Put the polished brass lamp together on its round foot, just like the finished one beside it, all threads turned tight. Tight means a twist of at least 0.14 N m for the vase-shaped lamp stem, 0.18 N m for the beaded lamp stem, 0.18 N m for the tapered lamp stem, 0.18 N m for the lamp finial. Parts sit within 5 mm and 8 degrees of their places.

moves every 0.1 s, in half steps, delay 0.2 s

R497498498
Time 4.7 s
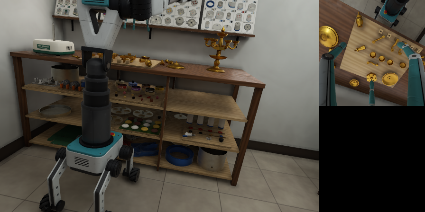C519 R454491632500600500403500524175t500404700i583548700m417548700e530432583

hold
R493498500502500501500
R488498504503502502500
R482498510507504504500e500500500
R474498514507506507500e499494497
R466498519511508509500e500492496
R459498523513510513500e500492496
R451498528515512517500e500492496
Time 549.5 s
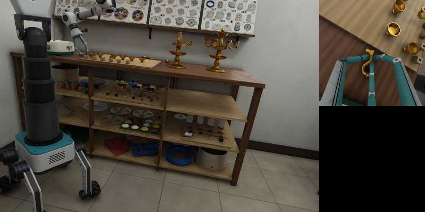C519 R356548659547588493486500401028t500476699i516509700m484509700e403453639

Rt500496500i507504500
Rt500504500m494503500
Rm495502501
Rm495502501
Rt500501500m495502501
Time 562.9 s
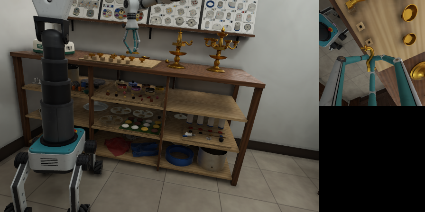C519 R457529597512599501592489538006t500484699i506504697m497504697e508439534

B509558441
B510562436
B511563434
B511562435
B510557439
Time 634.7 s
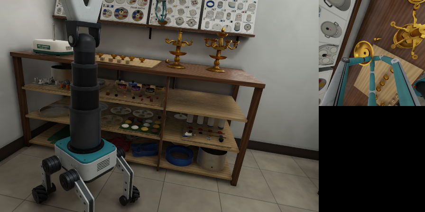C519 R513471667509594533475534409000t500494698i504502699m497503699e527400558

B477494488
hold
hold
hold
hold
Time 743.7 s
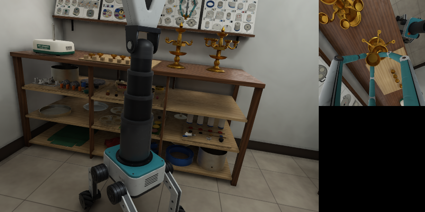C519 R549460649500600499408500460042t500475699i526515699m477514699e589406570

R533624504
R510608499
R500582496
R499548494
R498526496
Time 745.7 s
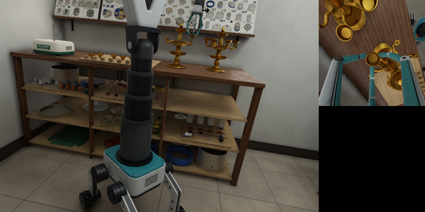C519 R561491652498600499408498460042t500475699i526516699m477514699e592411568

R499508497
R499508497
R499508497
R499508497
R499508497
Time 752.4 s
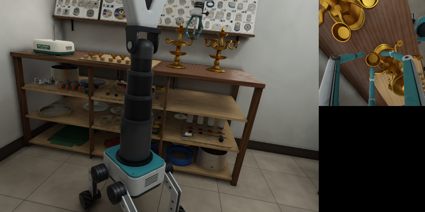C519 R561495652497600499408497460061t500464699i533519700m469519699e592411568

R499490497
R499480497
R499468497e501506503
R499454494e501506503
R497436493
R496424476
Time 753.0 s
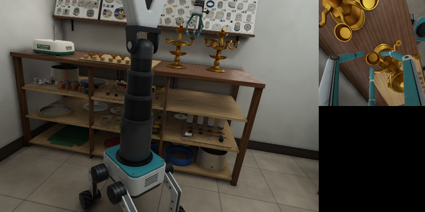C519 R561490652497600499408497460061t500463699i532519700m469518699e592411568

R491414444
R487424406
R482448372
R480476354e534468391
R478494346e534478384
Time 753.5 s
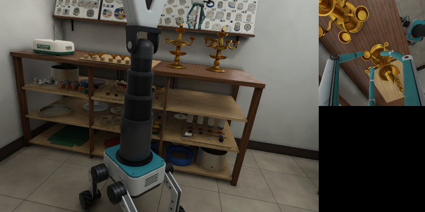C519 R559475636498600500408498460061t500463699i532519700m469518699e596403556

R478514353e530490391
R483544375e524502411
R486570408e516512441
R492580450e511518476
R494568480e507518500
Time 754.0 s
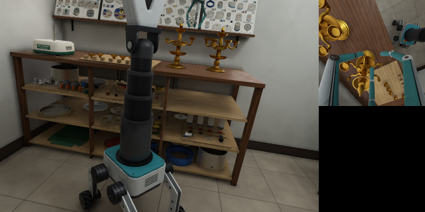C519 R554483609498600500408498460061t500463699i532519700m469518699e601400533

R498540496
hold
hold
hold
hold
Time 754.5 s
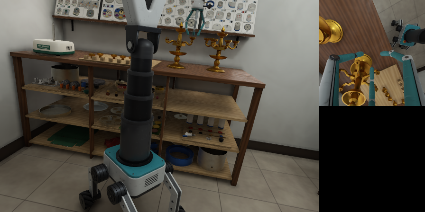C519 R554490608497600499408497460061t500463699i532519700m469518699e602402533

hold
R497498501
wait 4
B501501500
B507505500
B516513500
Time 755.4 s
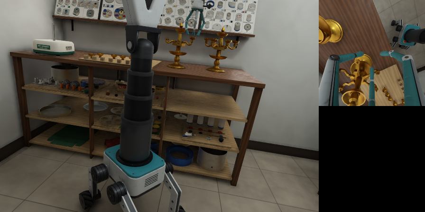C519 R554490608497600499408497460061t500463699i532519700m469518699e602402533

B526521500
B534528501
B541533501
R492496497 B547537501
B551540500
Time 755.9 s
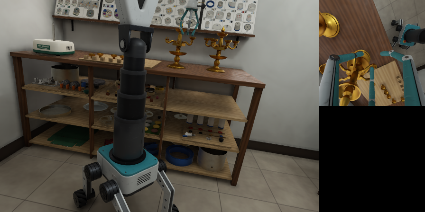C519 R536490611497600499409497460061t500463699i532519700m469518699e584402535

B553542500
B553542501
B551540501
B547537501
B542533501
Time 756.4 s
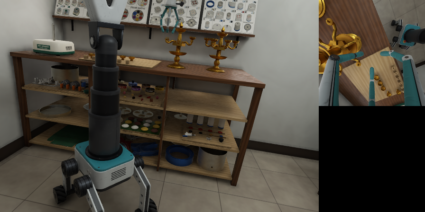C519 R504490615498600499409497459061t500463699i532519700m469518699e549402541

B535528501
B527521501
B517514500
B508506500
hold
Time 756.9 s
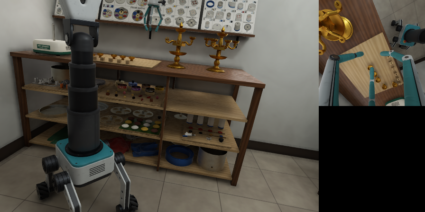C519 R480490619498600499409497459061t500463699i532519700m469518699e528402545

hold
hold
hold
hold
hold
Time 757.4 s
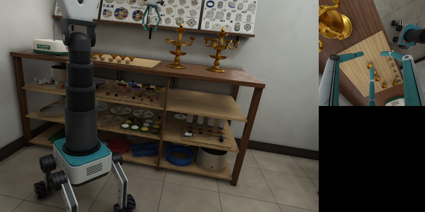C519 R480490620497600499409497459061t500463699i532519700m469518699e528403545

hold
hold
hold
R485496509
R467502522
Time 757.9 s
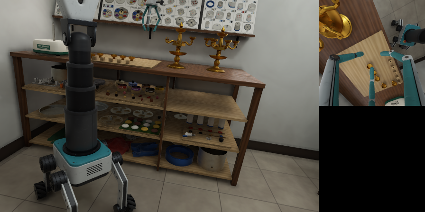C519 R479490619497600499409497459061t500463699i532519700m469518699e528402545

R444532543
R428570556501500498500
R418596564e471546626
R413606565502500497500e466562630
R413606565
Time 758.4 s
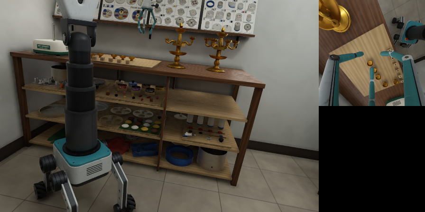C519 R467502630498600499409498459061t500463699i532519700m469518699e525406562

R411606564
R420604558
R430600550504500498500
R452584534
R476566515
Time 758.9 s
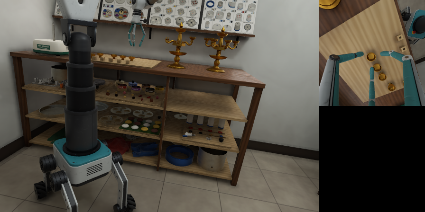C519 R451523643499600499409499459061t500463699i532519700m469518699e515422588

R492536505
R499516497
hold
R499498497500500500500
hold
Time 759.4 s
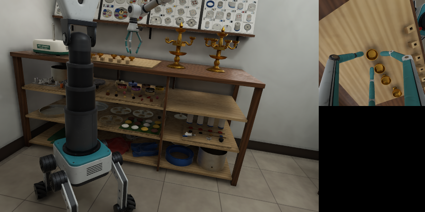C519 R448532646500600500409500459061t500463699i532519700m469518699e512427592

hold
hold
hold
R500496496
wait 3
R503518495
R503536495
R503548495
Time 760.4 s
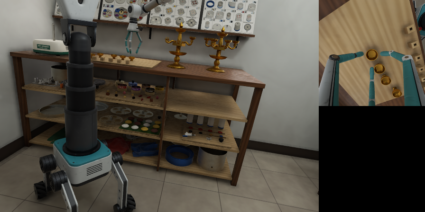C519 R448533646500600500409500459061t500463699i532519700m469518699e512427592

R502544497
R502532497
R499518497
hold
hold
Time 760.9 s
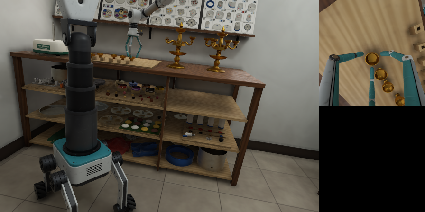C519 R449542645500600500409500459061t500463699i532519700m469518699e511429594

hold
Rt500503500i497499500m502499500
Rt500505500i496498500m504497500
Rt500505500i496497500
Rt500505500i496497500m504497500
Rt500505500i496497500m504498500
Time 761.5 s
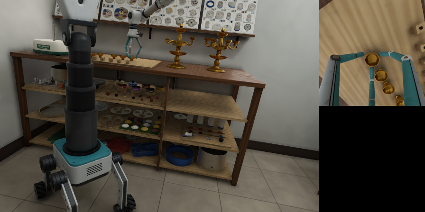C519 R449542645500600500409500459053t500468700i529517700m472516699e510429595

Rt500505500i495498500m504498500
Rt500505500i495498500m504498500
Rt500500499i495498500m501500500
Rt500503499i496497499m505497499
Rt500508498i491494497m510494497
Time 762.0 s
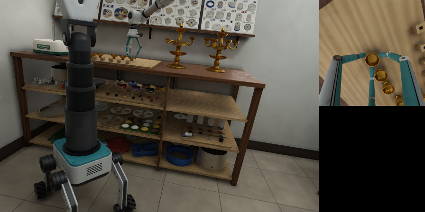C519 R449542645500600500409500459044t500472700i525514700m475515700e510429594

Rt500513497i486492495m516491495
Rt500512497
Rm514491496
R500492496
R500486496t500510498
R499478497
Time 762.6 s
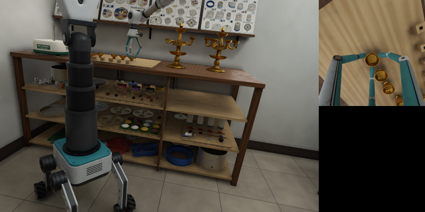C519 R449542645500600500409500459041t500474699i523513699m476514699e510429594

R498468496
R498446496
R499420497500498500500
R499386497500494500500e519476474
R501362498500490500500e521476471
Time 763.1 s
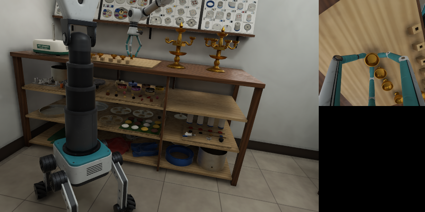C519 R448536645500600500409500459042t500473699i523513699m476514699e512426592

R508346498500486500500e524476466
R522344502500482500500
R551356509500480500500
R581374519498480499500
R611404526498480499500
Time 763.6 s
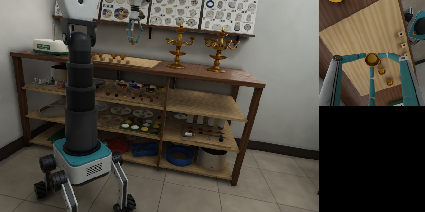C519 R452503646500600501414500449042t500473699i523513699m476514699e517420585

R631432532500478500500
R645456536500476500500e523482453
R652470538500476500500e518494464
R653476539500476500500
R653478539501478498500
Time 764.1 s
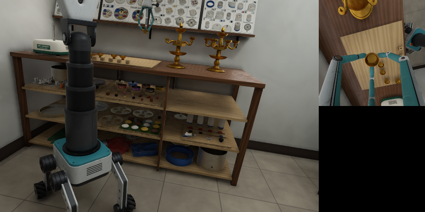C519 R477489652499600500422499437042t500473699i523513699m476514699e522414573

R653476536501478498500m514490495
R653476536501480498500
R653476536501480498500e492516523
R650480540501482498500
R643488537501484498500
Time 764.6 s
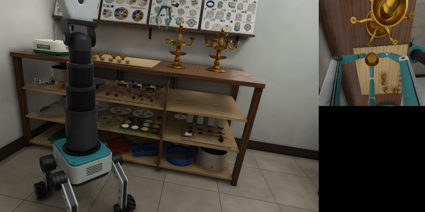C519 R511484661499600499434498425041t500473699i523513699m475513699e523414572

R627500532502488497500
R587520520
R544536509
R512534503
R501520498
